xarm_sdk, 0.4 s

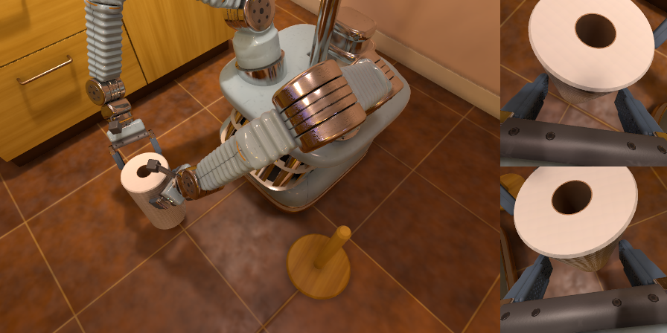R 531 -132 296, 15 64 -75, 97 -22 1, 94. L 524 -27 296, 23 -61 -75, -94 -35 0, 94. Camera 601 405 1018, -35 -39 -85, -74 67 0
right.set_servo_cartesian([530.9, -132.5, 296.4, 179.5, -41.2, 77.4])
right.set_gripper_position(850)
left.set_servo_cartesian([523.9, -26.7, 295.6, -179.8, -41.1, -69.6])
left.set_gripper_position(850)

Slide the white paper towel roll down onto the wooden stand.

right.set_servo_cartesian([529.3, -125.6, 319.2, 180.0, -42.0, 78.0])
left.set_servo_cartesian([523.2, -32.3, 319.4, -180.0, -41.8, -70.2])
